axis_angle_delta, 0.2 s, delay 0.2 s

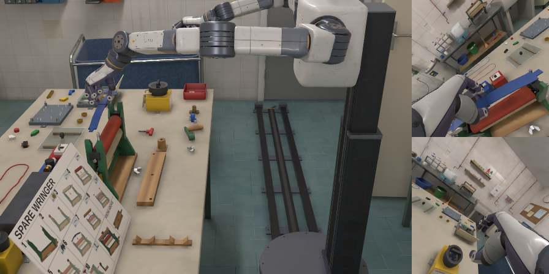R 574 -440 333, 49 -4 -87, 87 -8 50, 52, tips 15 13 124, 24 80 125, 7 80 125, -10 40 66, -22 39 59. L 770 171 296, 0 0 -100, -100 0 0, 20, tips 16 -28 124, 25 -63 126, 7 -63 125, -10 -42 56, -22 -42 51. Base. Camera 348 1574 882, 6 -89 -45, -100 -5 -2

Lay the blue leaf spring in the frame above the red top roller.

right position: -0.1 0.0 0.0; thumb: 0.0 0.0 0.0; index: 0.0 0.1 0.0; middle: 0.0 0.0 0.0; ring: 0.0 0.0 0.0; little: 0.0 0.0 0.0
left position: 0.1 0.2 -2.4; rotation: 0.56 -0.14 0.81 1.2; gripper: 0.6; thumb: 0.3 -2.6 -0.9; index: -0.3 1.4 -0.6; middle: -0.2 1.3 -0.5; ring: 0.0 0.0 0.0; little: 0.0 0.0 0.0
base: 0.0 0.0 0.0
